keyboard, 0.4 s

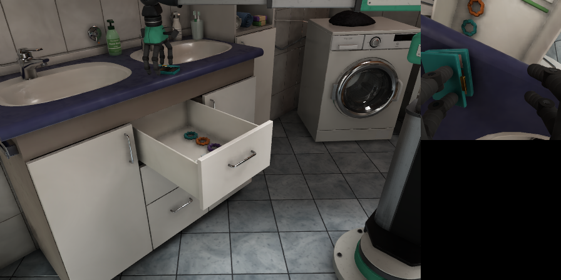R -196 336 1163, 3 100 7, -33 8 -94, 85, tips 18 -51 146, 18 50 146, -18 50 146, -18 -50 146. Camera 688, -1 49 87, 100 3 0

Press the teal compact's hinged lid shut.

> a1 f1 s3 k3 j1
